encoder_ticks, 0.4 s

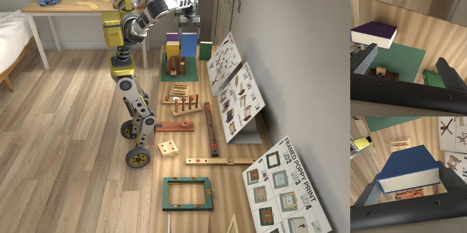R joints -21 135 36 114 131 -80 -32, 363 -242 375, 0 0 -100, 96 -26 0, 94. L joints 107 53 -115 84 102 -81 -76, 499 336 218, 0 0 -100, 97 -23 0, 110. Torso joints 448. Base. Camera -122 -1726 1068, 20 74 -65, 97 -26 0
1812,3582,2459,3345,3538,1138,1683,94,3266,2653,744,2999,3204,1131,1183,110,448,0,0,2048

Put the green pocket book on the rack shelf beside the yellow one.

1811,3586,2462,3343,3540,1138,1684,81,3267,2657,744,3002,3203,1131,1181,110,448,3,0,1989
